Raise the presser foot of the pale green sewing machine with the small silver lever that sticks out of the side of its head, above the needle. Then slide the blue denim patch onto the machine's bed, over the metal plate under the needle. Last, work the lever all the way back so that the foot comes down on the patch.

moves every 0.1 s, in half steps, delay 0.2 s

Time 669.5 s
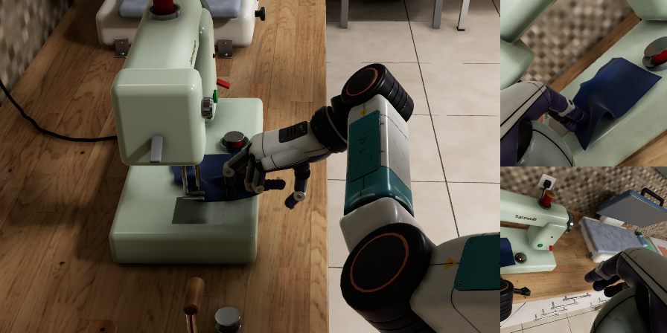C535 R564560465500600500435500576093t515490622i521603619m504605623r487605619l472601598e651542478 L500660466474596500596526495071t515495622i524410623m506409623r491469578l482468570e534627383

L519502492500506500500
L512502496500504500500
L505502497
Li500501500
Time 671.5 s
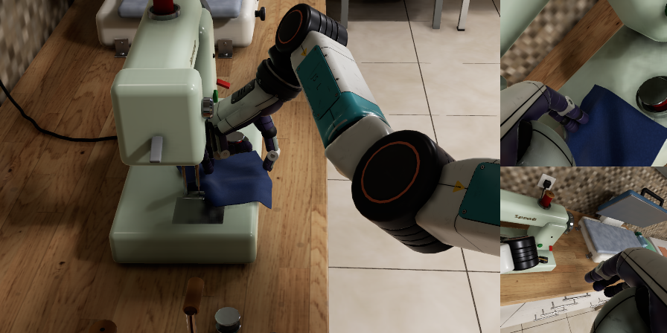C535 R564560465500600500435500576093t515490622i521603619m504605623r487605619l472601598e651542478 L490654477502600491600498496070t515495622i524410622m506410623r491469578l482468570e537611399

L499518503
L505510502
L513504502
L520504503
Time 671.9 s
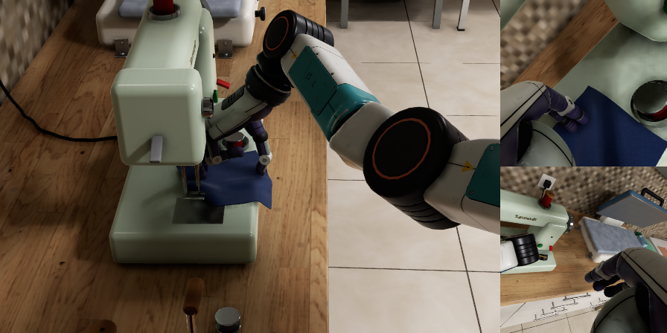C535 R564560465500600500435500576093t515490622i521603619m504605623r487605619l472601598e651542478 L489657479503600491600497496070t515495622i524409622m506410623r491469578l482468570e541607403

L523504506
L525504505i500501500
L528504506m500501500
L528504506i500502500
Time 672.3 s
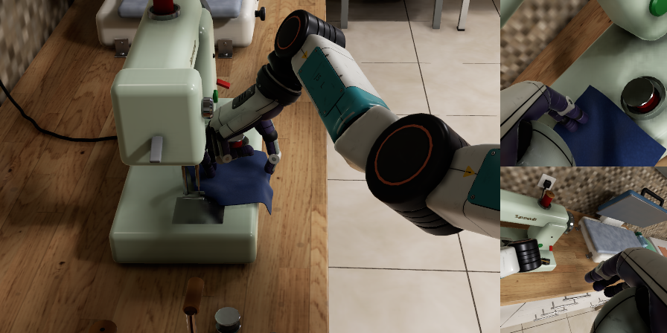C535 R564560465500600500435500576093t515490622i521603619m504605623r487605619l472601598e651542478 L493657480502600492600497496071t515495622i524409622m506409623r491469578l482468570e541609403

L527504504m500502500
L526504502e498504501
L520504503
L512502501m500502501
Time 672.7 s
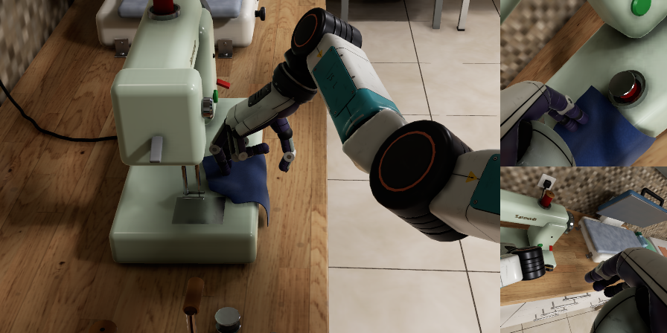C535 R564560465500600500435500576093t515490622i521603619m504605623r487605619l472601598e651543478 L499657481502600492600498496070t515495622i524410622m506409622r491469578l482468570e542611403

L507502501i500502500
Li500504501
Li500505500
L502504499i500505500
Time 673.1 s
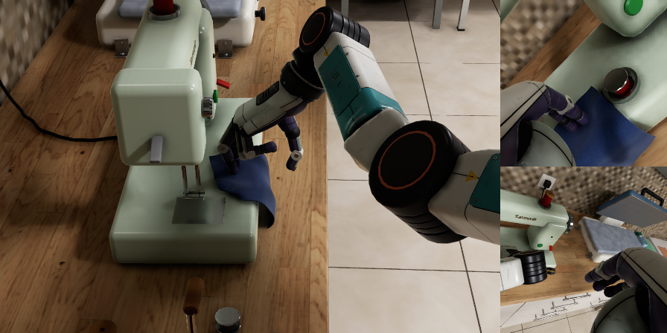C535 R564560465500600500435500576093t515490622i521603619m504605623r487605619l472601598e651543478 L500657481502600491600497496069t515495622i524411622m506410623r491469578l482468570e542611403

Li500505500m501501500
Li500504501
Li499504501
Li499504500
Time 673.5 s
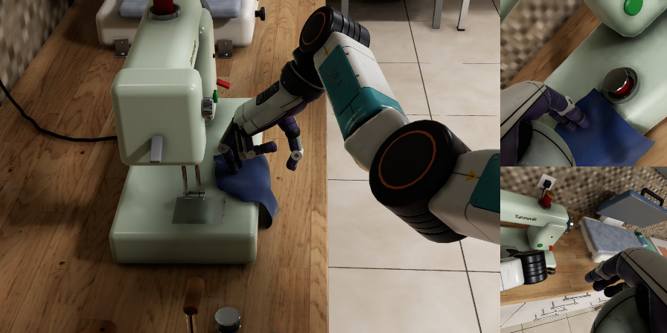C535 R564560465500600500435500576093t515490622i521603619m504605623r487605619l472601598e651543478 L500657481502600491600497496066t515495622i523417623m506411623r491469578l482468570e542611403

hold
Lm500499500
hold
hold
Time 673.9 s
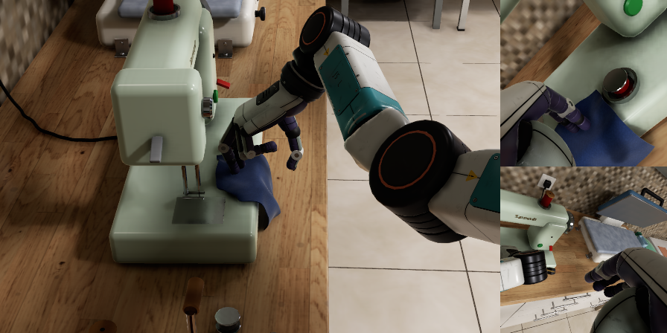C535 R564560465500600500435500576093t515490622i521603619m504605623r487605619l472601598e651543478 L500657481502600492600497496065t515495622i523419623m507411623r491469578l482468570e542611403

L497504499m499499500
L494504497
L486504496498502496500i501502500m499498500
L479504495498504496500
L475504495
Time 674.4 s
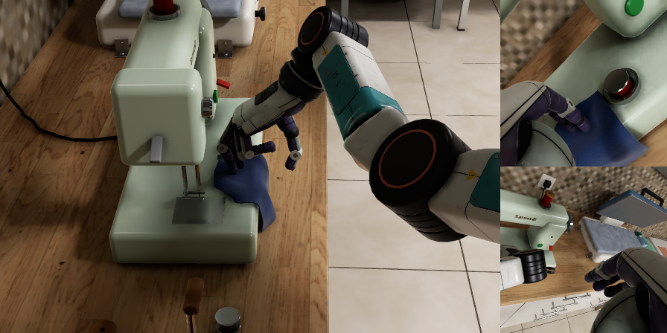C535 R564560465500600500435500576093t515490622i521603619m504605623r487605619l472601598e651543478 L499657481503600492600497496064t515495622i522421623m506411623r491469578l482468570e542610403

L474504494501502497500i500500501m500498500
L475504495501504497500
L474504494499504498500i500498500
L474506494497504499500i500496500m501500500
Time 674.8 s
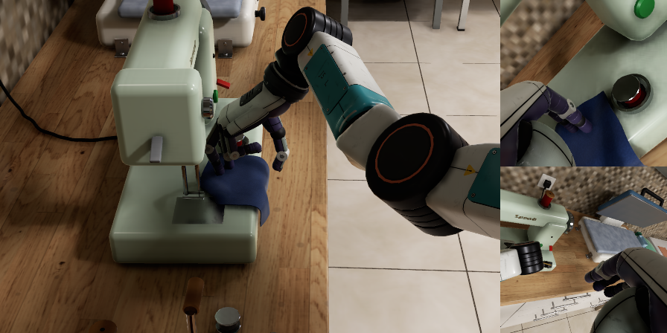C535 R565560465500600500435500576093t515490622i521603619m504605623r487605619l472601598e651543478 L494657481504600492600496493063t515495622i523423623m506410623r491469578l482468570e541609403

L474506494497504499500i500494500
L475504495497504499500i500494500m500501500
L475506495497504499500i501494499
L479506495i501494499
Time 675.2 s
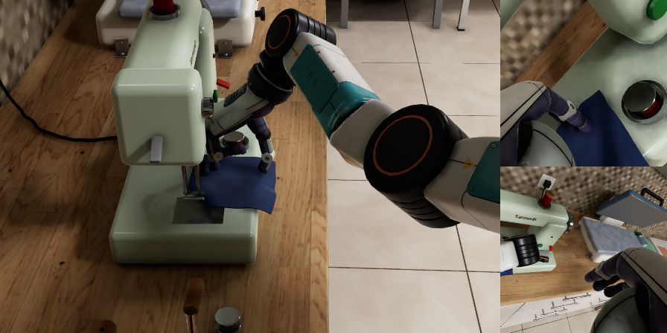C535 R565560465500600500435500576093t515490622i521603619m504605623r487605619l472601598e651543478 L488657480503599490599496490065t515495622i523420624m507409623r491469578l482468570e540605404

L486504496499502498500i501494499
L494504497499502498500
L496504497
Li500499500
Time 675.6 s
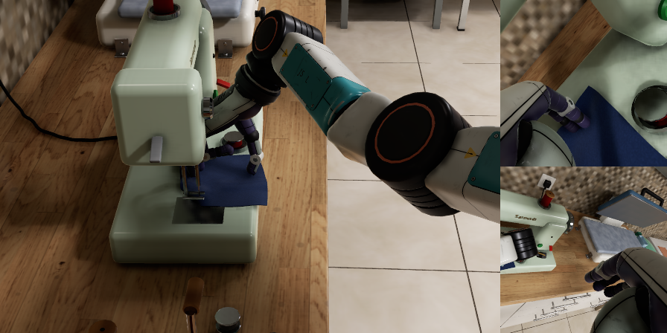C535 R564560465500600500435500576093t515490622i521603619m504605623r487605619l472601598e651543478 L485657479503599489599495488067t515495622i523415623m506410623r491469578l482468570e541604405

Li500501500
Li500502500
Li500503500
Li500503501
L502498499i500504501m501499500
L504492500498498501500i500504500
L514484504501496506500
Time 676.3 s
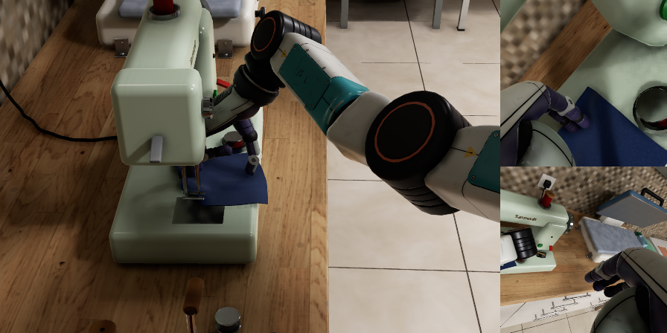C535 R564560465500600500435500576093t515490622i521603619m504605623r487605619l472601598e651543478 L485657479503599489599496488067t515495622i523416623m506410623r491469578l482468570e541603405

L524478510502494512500i500496500
L534486513503490519500i500492500m499500500
L547498520506486524500i500492500
L545512521505486527500
